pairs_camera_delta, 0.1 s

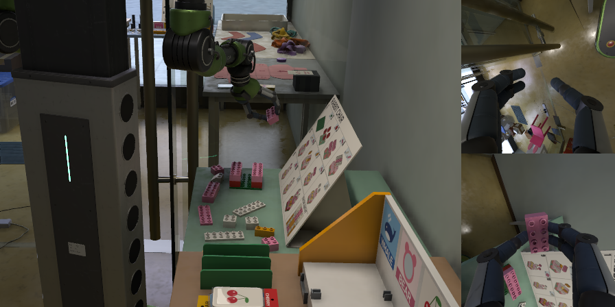R 126 -127 1678, 69 60 41, 72 -56 -40, 25, tips 0 -21 144, 12 21 146, -12 21 146. L -380 -187 1704, 24 62 75, -42 76 -49, 41, tips 0 29 145, 12 -28 147, -12 -28 147. Base. Camera 1436, 2 -93 -37

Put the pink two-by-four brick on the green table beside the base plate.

R: position x=+0 y=+0 z=+0 rotation rx=+0.0 ry=+0.0 rz=-0.1 grip=-15 thumb thumb_x=+0 thumb_y=+31 thumb_z=-15 index index_x=+0 index_y=-28 index_z=-13 middle middle_x=+0 middle_y=-27 middle_z=-12 | L: position x=+0 y=+0 z=+0 rotation rx=+0.1 ry=+0.0 rz=-0.1 grip=+1 thumb thumb_x=+0 thumb_y=+0 thumb_z=+0 index index_x=+0 index_y=-1 index_z=+0 middle middle_x=+0 middle_y=-1 middle_z=+0 | base forward=-3 left=+15 turn_left=-3.0
